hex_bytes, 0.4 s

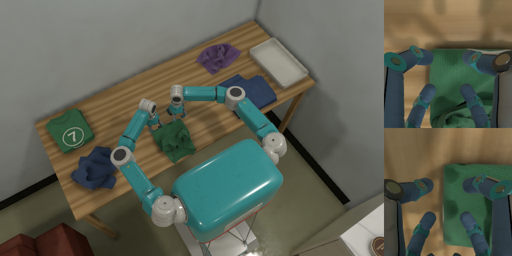R -89 1493 879, -6 100 0, -24 -2 -97, 46, tips 0 -30 123, 30 0 123, 0 30 123, -30 0 123. L -213 1492 812, 3 100 5, 23 -6 97, 46, tips 0 30 123, 30 0 123, 0 -30 123, -30 0 123. Base. Camera 2351, 0 88 47, 100 0 0

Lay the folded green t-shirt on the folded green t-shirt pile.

7FC80D877800800800A368008008008008008008008008008008008007F880187780B7F57FFA34800800800800800800800800800800800800800800800
